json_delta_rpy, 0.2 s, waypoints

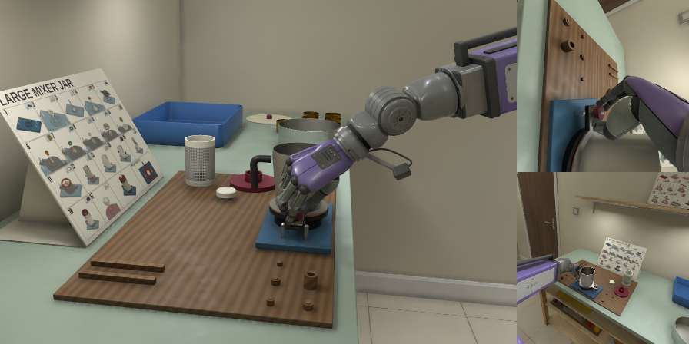R 666 93 77, 32 -40 -86, 78 62 0, 24, tips 15 28 122, 24 67 123, 6 67 123, -9 31 78, -18 32 70. Base. Camera 707 933 406, 3 -95 -30, -100 -4 2

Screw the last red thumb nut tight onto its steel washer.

{"arm": {"position": {"x": -0.2, "y": -0.5, "z": -0.8}, "rotation": {"roll": -0.1, "pitch": 0.0, "yaw": -3.0}, "grip": 0.06, "thumb": {"thumb_x": 3.0, "thumb_y": 25.0, "thumb_z": -11.0}, "index": {"index_x": -2.0, "index_y": -14.0, "index_z": -4.0}, "middle": {"middle_x": -1.0, "middle_y": -13.0, "middle_z": -6.0}, "ring": {"ring_x": 1.0, "ring_y": -1.0, "ring_z": -3.9}, "little": {"little_x": 2.0, "little_y": -1.0, "little_z": -4.0}}, "base": {"forward": 0.0, "left": -0.1, "turn_left": 0.0}}
